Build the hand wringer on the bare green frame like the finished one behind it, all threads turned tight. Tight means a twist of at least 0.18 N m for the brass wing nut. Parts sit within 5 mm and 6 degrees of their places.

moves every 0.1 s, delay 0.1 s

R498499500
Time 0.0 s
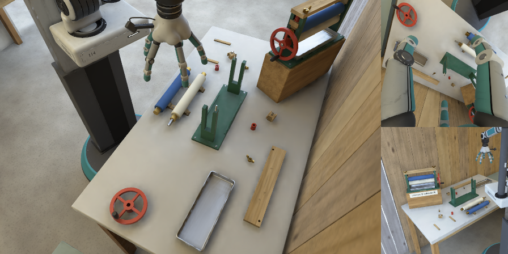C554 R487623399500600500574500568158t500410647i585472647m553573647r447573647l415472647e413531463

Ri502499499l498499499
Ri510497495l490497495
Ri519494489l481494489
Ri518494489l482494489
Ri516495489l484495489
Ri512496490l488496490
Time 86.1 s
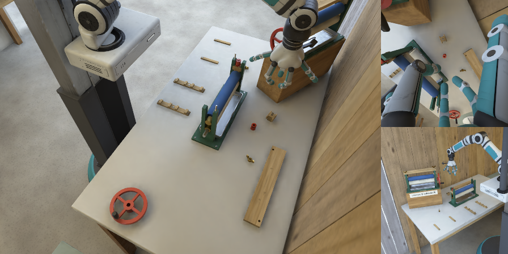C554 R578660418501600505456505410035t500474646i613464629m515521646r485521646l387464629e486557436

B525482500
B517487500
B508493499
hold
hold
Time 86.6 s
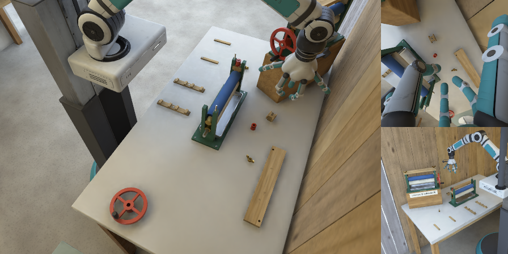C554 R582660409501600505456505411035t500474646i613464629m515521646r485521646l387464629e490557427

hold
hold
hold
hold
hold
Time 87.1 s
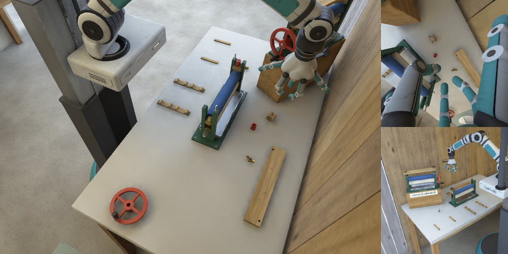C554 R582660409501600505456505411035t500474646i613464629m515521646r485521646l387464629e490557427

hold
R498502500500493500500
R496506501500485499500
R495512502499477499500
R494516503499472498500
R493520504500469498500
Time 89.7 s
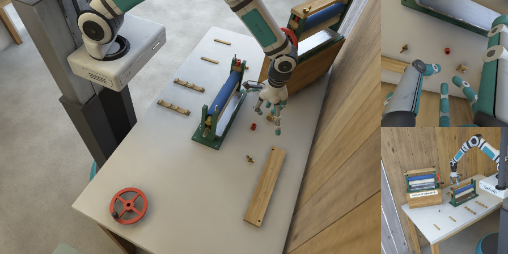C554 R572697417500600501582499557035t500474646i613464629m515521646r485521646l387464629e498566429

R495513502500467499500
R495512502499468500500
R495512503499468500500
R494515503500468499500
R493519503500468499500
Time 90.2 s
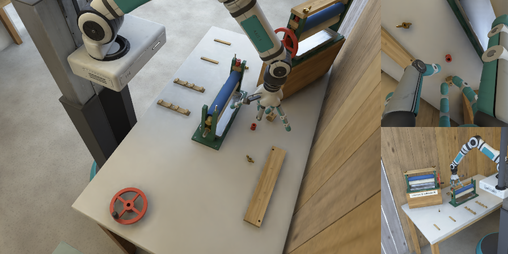C554 R570704419500600501536500593035t500474646i613464629m515521646r485521646l387464629e500569430

R493520503500469500500
R493518504500470500500
R494513503500474500500
R496508502500480500500
R498503501500489499500
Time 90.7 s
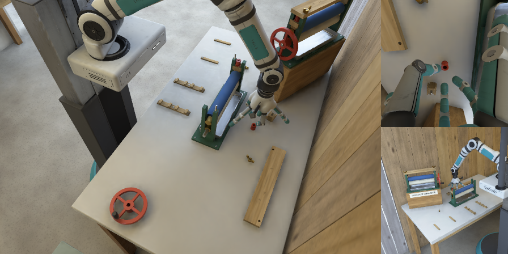C554 R567714420499600500484499599035t500474646i613464629m515521646r485521646l387464629e503573430

hold
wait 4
R499499500
hold
hold
hold
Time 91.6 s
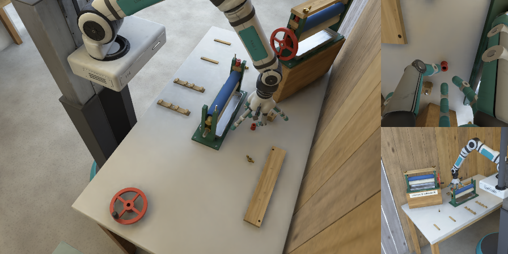C554 R567714421500600500478500598035t500474646i613464629m515521646r485521646l387464629e503573430

R499512500
R500525500
R500529500
R499524500
R498513500
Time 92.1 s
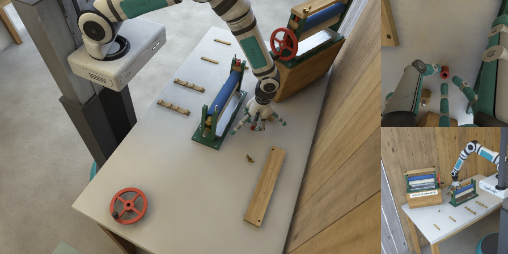C554 R568725421500600500478499598035t500474646i613464629m515521646r485521646l387464629e507581430

hold
hold
Rt500501500m499499500r501500500
Rt500504500m497496500r503497500
hold
Rt500504500m497496500r502497500
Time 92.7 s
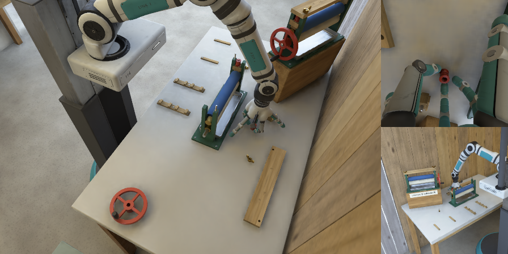C554 R567726421500600500478500598032t500476646i613464629m514519647r486520646l387464629e507582430

Rt500504500m497496500r502496500
Rt500504500m497496500r502496500
Rt500504500m497496500r502496500
Rt500504500m497496500r503496500
Rt500504500m497496500
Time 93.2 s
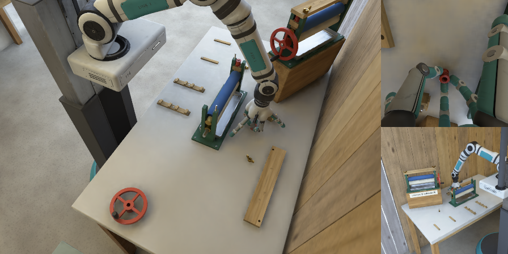C554 R568726421500600500478500598020t500482646i613464629m510514647r489515646l387464629e507582430

Rt500501500m499499499r501500500
Rt500504498i499500501m497496497r502497498l502500502
Rt500508495i496501504m495493495r505494496l506501505
R499500500t500511493i493502506m493492494r506492494
Rt500510494i493502506l506502505
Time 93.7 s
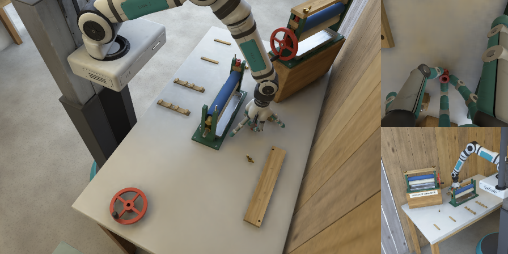C554 R567726421500600500478500598017t500484646i611464631m510512647r490514646l390464631e507582430

Rt500510495i494502505m493491495r506492495l506502505
Ri494502505m494492495l506502505
Ri494502505l506502505
R499497499i494502504l506502504
R500489500i497501502l506502504
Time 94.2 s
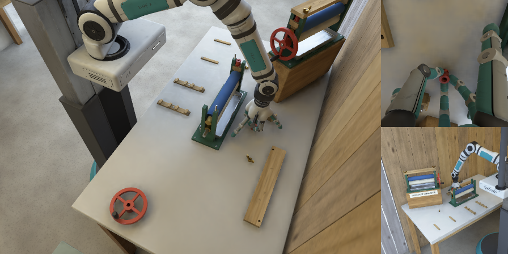C554 R568726421500600500478500598016t500484646i602467639m509512647r490513646l398467638e507582430

R503480502499499500500
R511477507499490500500i497501502l505502503
R518479512500479500500
R525482516501473500500
R529483517501471500500m493492495r505493496l503501502
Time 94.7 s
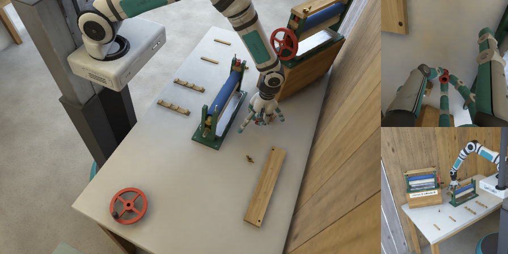C554 R574717425500600500459500591016t500484646i597468642m509512647r490513646l405469643e506579433

R529484518500471500500
R527485517500474500500
R520494513500481500500
R514501508501489500500
R506503504501495500500
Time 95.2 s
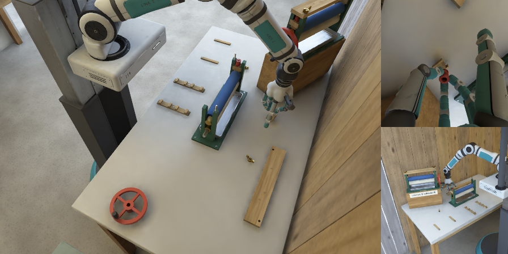C554 R587712433499600500424500565016t500484646i596469642m509512647r490513646l408470644e509585437

hold
hold
hold
R499501500499500500500
R499503500
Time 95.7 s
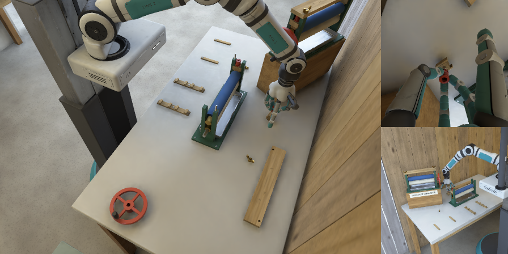C554 R589712434499600500422499563016t500484646i596469642m509512647r490513646l408470644e510586438

R498506500
R498507499
R498507499
R499507500
R499508500
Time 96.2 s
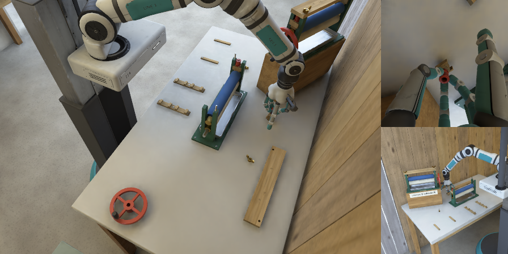C554 R589716434499600500422500563016t500484646i596469642m509512647r490513646l408470644e511588438

R499508500
R499504499
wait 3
Rt500505498m497496498r503496498
R498499500t500499500m500499500r500499500
Rm500501500r500501500
Rm500501500r499501500
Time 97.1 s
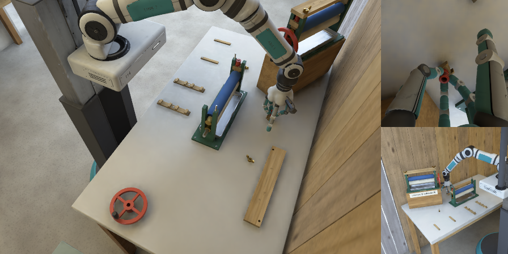C554 R589719434499600500422500563019t500482647i596469642m510513647r489514647l408470644e511590438

Rt500500499m500501500
R498499500t500499500m501501500r499501500
Rt500495500i501500499m504504500r497504500l499500499
R498498501t500490500i508497494m506508499r495507500l489497493
Rt500488500i512496491m507510499r494509500l485495490
R498500501500500499500t500489500m507510500r494509500l484495489
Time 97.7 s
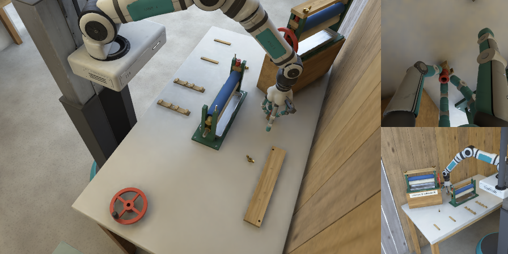C554 R588719434499600500422500563035t500474646i602467638m514519646r485520646l400468640e511590438

R499505500t500494500i510497492
R499510500l494498495
R499514499i505499496l496498496
R498513499i502499498l497499497
R498507499
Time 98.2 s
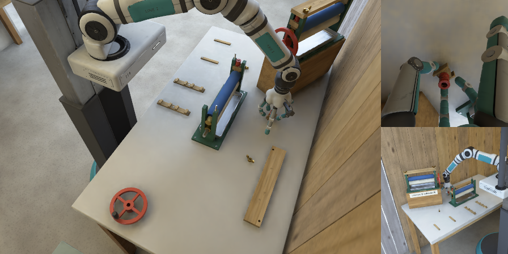C554 R588725434500600500422500563049t500468646i612464630m519526647r481526646l390464631e512593438

Rl497499497
R499499500i501500499
Rt500501500m498498500r501499500l497499497
Rt500504500m496495500r503496500
hold
Rt500504500m497495499r503496500
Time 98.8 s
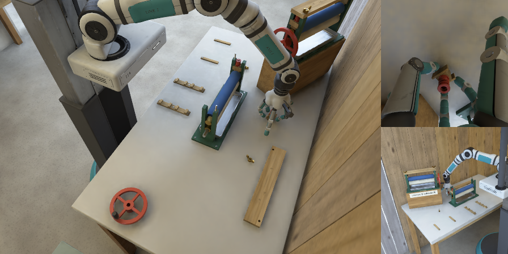C554 R588725434500600500422500563042t500471646i611464631m517523647r482524647l389464631e513594438

Rt500504500m496495499r503496500
Rt500504500m497495500r503496500
Rt500504500m497496500r503496500
Rt500499500m501500500r503496500
Rt500504498m497496498r503497498
Rt500514493i499500501m492489493r507490494l501500501
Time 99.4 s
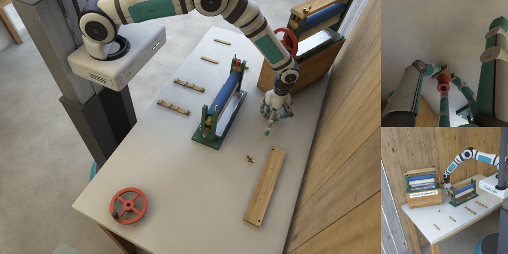C554 R588725435500600500422500563033t500473647i611464631m514519647r486519647l389464631e513594438

Rt500524487i496501503m487482489r511484489l504501503
Rt500526485i493502506m487481487r512482488l506502505
Ri493502506r511483489l507502506
Ri494502505m491480488r509483489l506502505
Ri495502504l506502505
